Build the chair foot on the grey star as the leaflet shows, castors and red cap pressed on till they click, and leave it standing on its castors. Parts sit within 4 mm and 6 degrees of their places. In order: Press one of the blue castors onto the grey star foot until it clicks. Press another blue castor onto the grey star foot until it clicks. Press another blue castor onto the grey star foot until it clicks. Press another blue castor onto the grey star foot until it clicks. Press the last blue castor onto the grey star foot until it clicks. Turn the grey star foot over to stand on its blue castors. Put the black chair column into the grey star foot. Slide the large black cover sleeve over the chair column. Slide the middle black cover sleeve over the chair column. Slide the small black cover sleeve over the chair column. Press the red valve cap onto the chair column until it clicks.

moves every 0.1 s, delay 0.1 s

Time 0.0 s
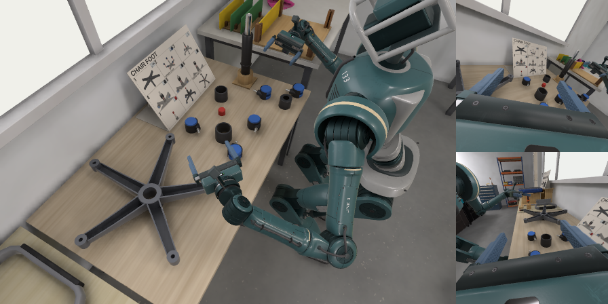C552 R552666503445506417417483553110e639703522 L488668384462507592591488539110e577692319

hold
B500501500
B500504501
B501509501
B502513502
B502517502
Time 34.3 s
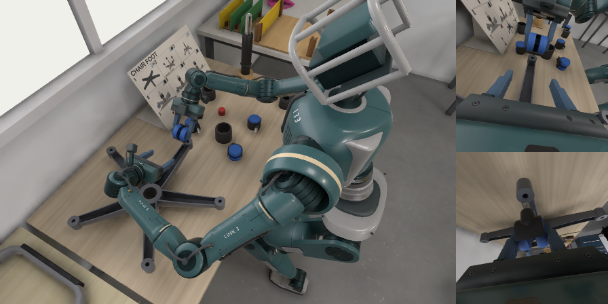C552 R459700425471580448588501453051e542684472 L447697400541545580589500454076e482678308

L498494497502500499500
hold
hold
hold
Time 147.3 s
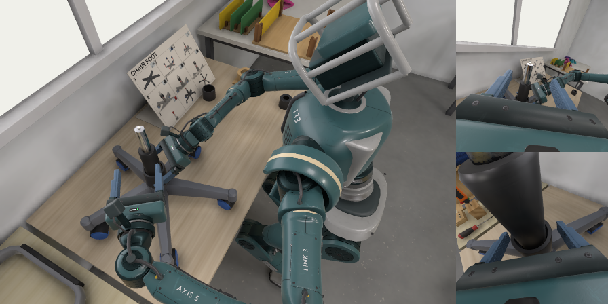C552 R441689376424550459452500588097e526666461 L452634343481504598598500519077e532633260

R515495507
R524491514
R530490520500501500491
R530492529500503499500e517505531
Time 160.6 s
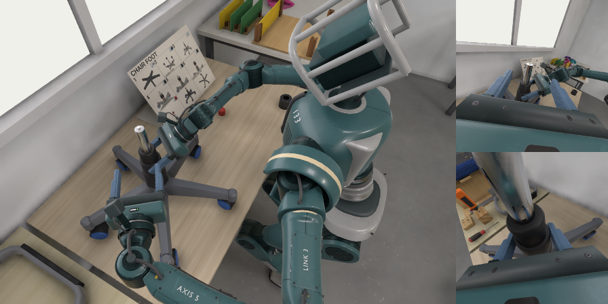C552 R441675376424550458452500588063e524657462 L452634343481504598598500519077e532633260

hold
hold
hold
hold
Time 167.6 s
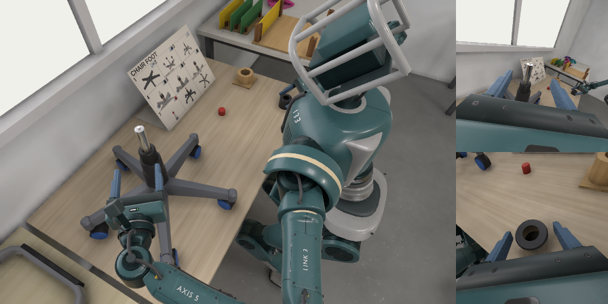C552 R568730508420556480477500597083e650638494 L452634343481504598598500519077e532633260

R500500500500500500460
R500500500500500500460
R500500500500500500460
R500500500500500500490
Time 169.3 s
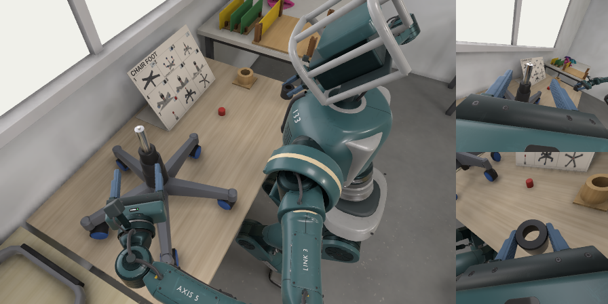C552 R568714508420556480477500597057e655629488 L452634343481504598598500519077e532633260

R495497495500498500500
R490492489500496500500
R481484480500493500500
R475478473500491500500
R469473467500489500500
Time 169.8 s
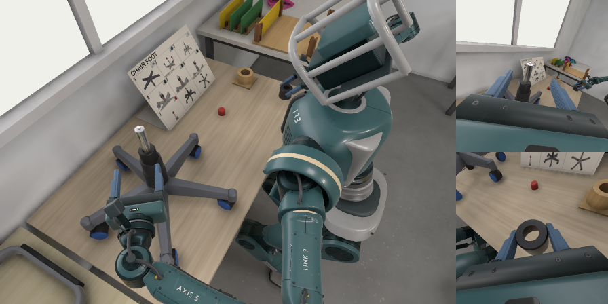C552 R564711504421556476471500596057e654627489 L452634343481504598598500519077e532633260

R467471463500488500500
R466471462500488500500
R466471462500488500500
R465471462500489501500
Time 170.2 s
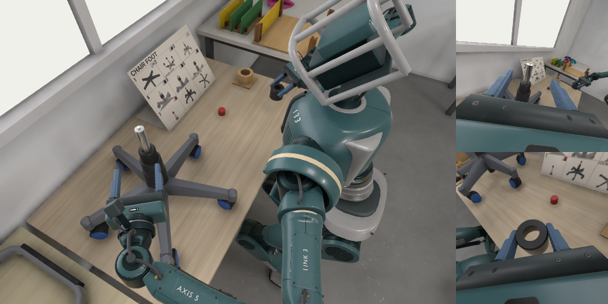C552 R551699489426557464456500590057e649622492 L452634343481504598598500519077e532633260

R464472462500489501500
R464472464500490500500
R463472465499490500500e474516523
R462473464499490500500e470532526
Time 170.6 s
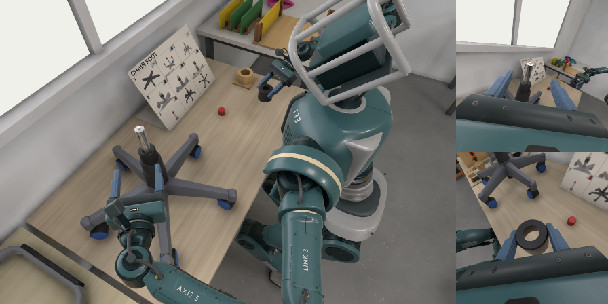C552 R536688473433557453443500582057e640622499 L452634343481504598598500519077e532633260

R462473463499491501500e467555527
R463472464500493501500e461576524
R464471465500495501500e445583517
R465472464500496500500e431568511
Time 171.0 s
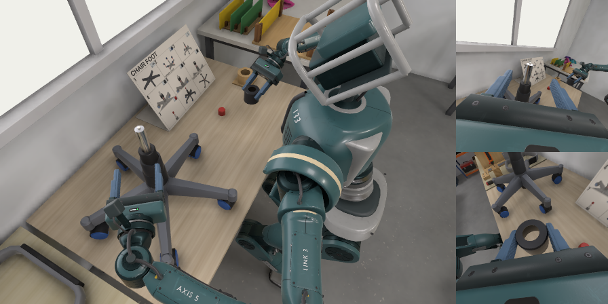C552 R521676458439556444432501574057e626643510 L452634343481504598598500519077e532633260

R466473461500497500500
R467473460500497501500
R466473461500498501500
R465474463
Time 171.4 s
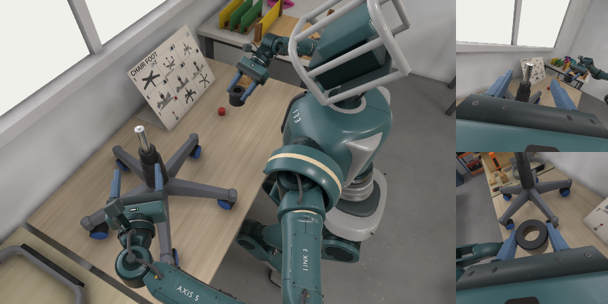C552 R506665442442556441429500570057e596665512 L452634343481504598598500519077e532633260

R464474463
R464474464
R463474464499502500500e442478480
R462474464499503500500e447473478
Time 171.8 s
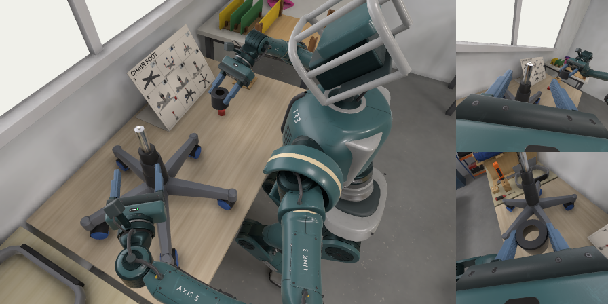C552 R492654426443556441428500570057e566664506 L452634343481504598598500519077e532633260

R463475465500504501500
R463475465500505501500
R462475465500505501500
R462475465499506501500
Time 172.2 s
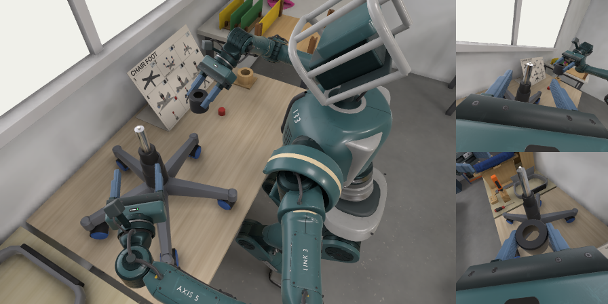C552 R476643411440556444432500573057e545653495 L452634343481504598598500519077e532633260

R461475465499507501500
R461475465499508501500
R461475465499508501500
R461476466499509501500
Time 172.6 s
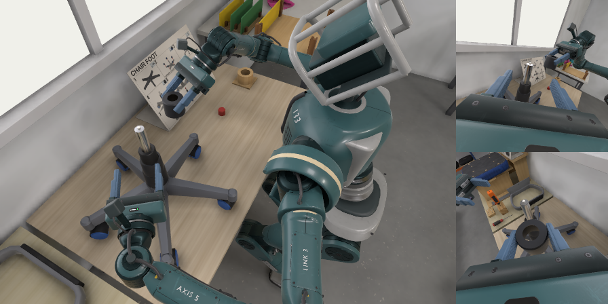C552 R460633395435556449439500579057e530642478 L452634343481504598598500519077e532633260

R462477467500509501500
R466484471500508501500
R473492477499506501500
R482502487499504501500
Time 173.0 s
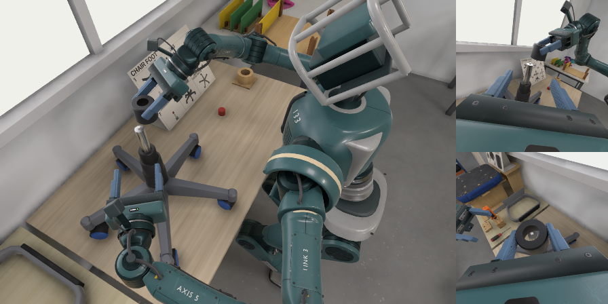C552 R446625381429556458449500586057e522630459 L452634343481504598598500519077e532633260

R491508495
R496508499
hold
hold
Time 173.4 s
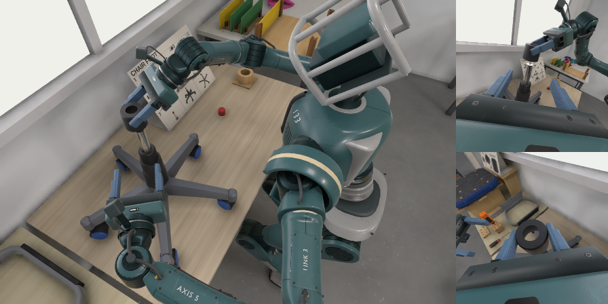C552 R441627377427556460452500588057e521630453 L452634343481504598598500519077e532633260

hold
hold
R500503501
R501507501499500499500
R501513501
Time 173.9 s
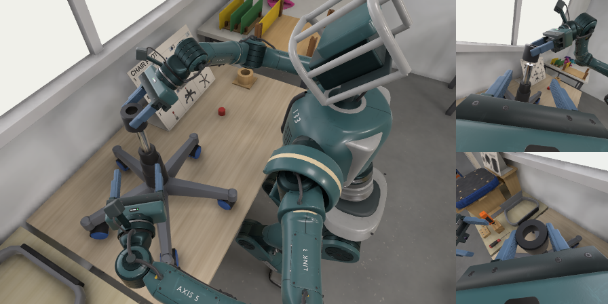C552 R441628377427556460452500588057e521630454 L452634343481504598598500519077e532633260

R502517501500501499500
R501523501500501499500
R501526501
R500525500
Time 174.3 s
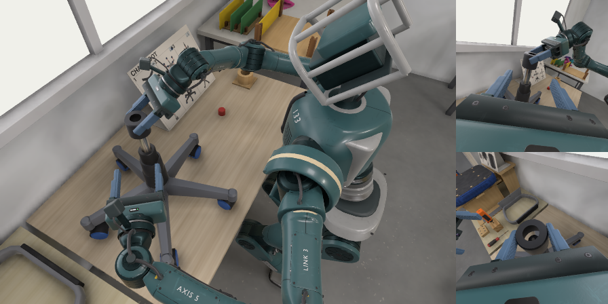C552 R441635377427556460453502588057e521634455 L452634343481504598598500519077e532633260

R500520499
R500515500
R501512500
R501513500
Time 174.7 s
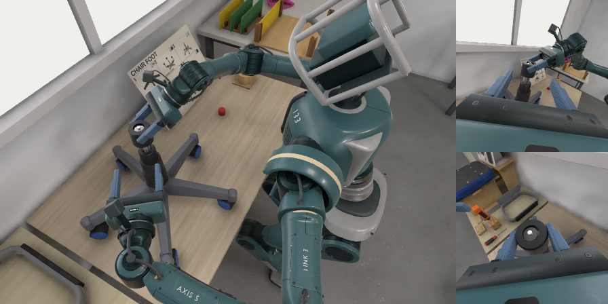C552 R441643377427556460453502588057e521639457 L452634343481504598598500519077e532633260

R500515500
R500518500
R500520500
R500518500
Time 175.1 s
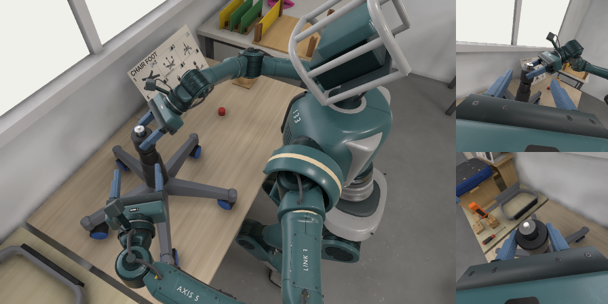C552 R441650377427556460453502588057e521643458 L452634343481504598598500519077e532633260

R500516501500500499500
R500516501
R500518500
R500518500
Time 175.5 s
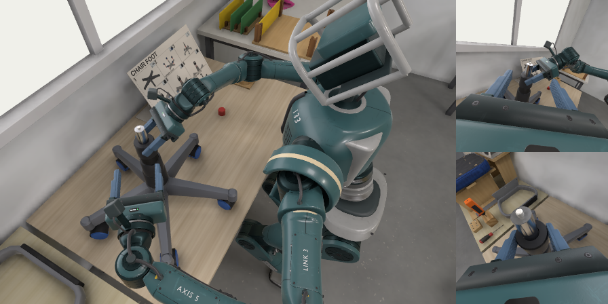C552 R441657377428557460453502588057e522647459 L452634343481504598598500519077e532633260

R500517500
R500514500
R500510500
hold
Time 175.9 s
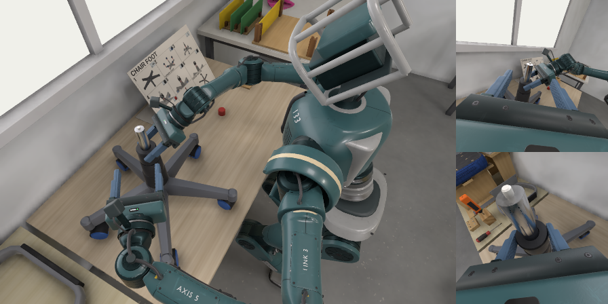C552 R441663377428557461453502588057e522651459 L452634343481504598598500519077e532633260

hold
R500504500
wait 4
R500503501
R500502501500500499526
hold
R500501500
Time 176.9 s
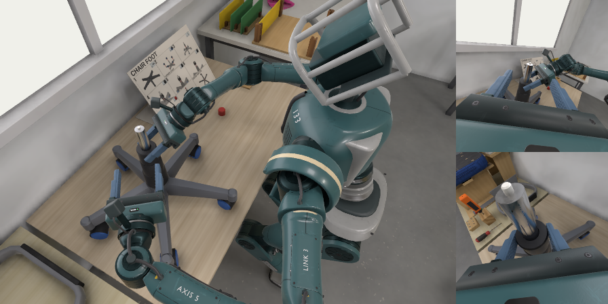C552 R441663377428557461453501588059e522652460 L452634343481504598598500519077e532633260

hold
hold
hold
hold
R503499501
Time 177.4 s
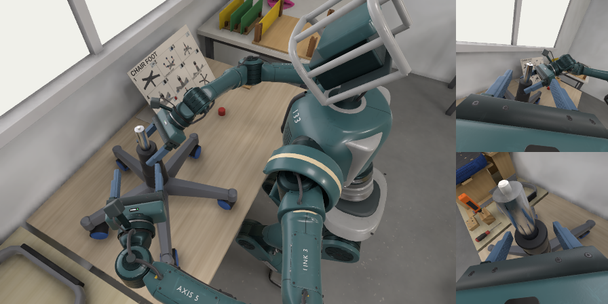C552 R441664377428557461453502588083e523652460 L452634343481504598598500519077e532633260

R507497503
R516494509
R525492514
R531493521
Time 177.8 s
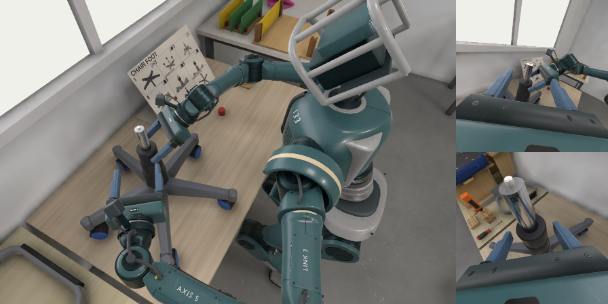C552 R446662380428557461453502588083e523652462 L452634343481504598598500519077e532633260

R533496527500501499477
R531505536500503498500
R527513542501505497500
R524520547501506497500
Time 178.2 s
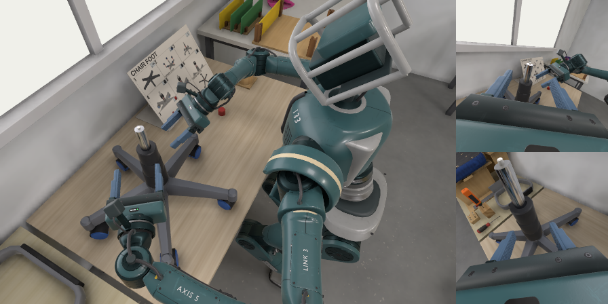C552 R459662392427558463456502590065e529654476 L452634343481503598598500519077e532633260

R522524549501506497500
R522527551501507496500
R522527550501507496500
R522527549501507497500e540509531
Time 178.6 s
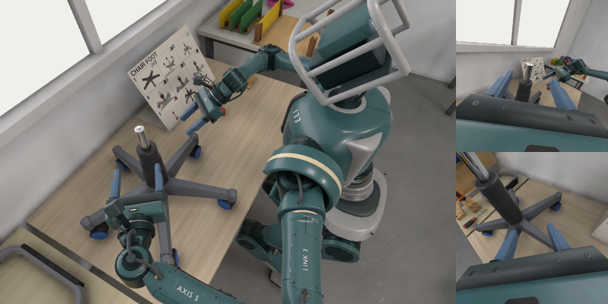C552 R468672413427561470465503593060e542660491 L452634343481504598598500519077e532633260

R521527549501506497500
R521528549501507497500
R521528548501507497500
R521528547501507497500
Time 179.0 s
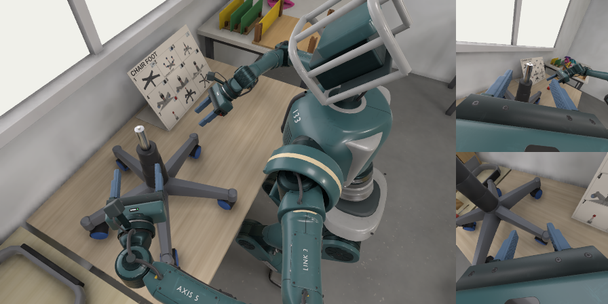C552 R477683434426564478474503597060e560664503 L452634343481504598598500519077e532633260

R521529548501506497500
R521529548500506498500e549498514
R520529548500507498500e547494512
R520529547501507498500
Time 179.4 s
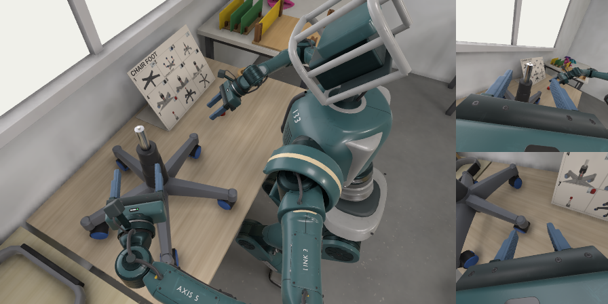C552 R485695454427567486483503599060e580665510 L452634343481504598598500519077e532633260

R520530547501507498500
R521531547501507498500
R520531547501506498500
R520531545501506498500
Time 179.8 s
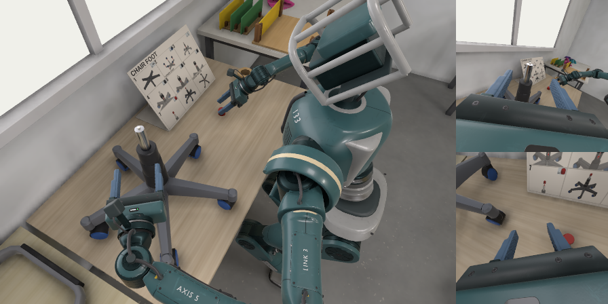C552 R494708474428569494493502600060e598663513 L452634343481504598598500519077e532633260

R519530544501506498500
R516526537501506499500
R513521530501505499500
R507512517
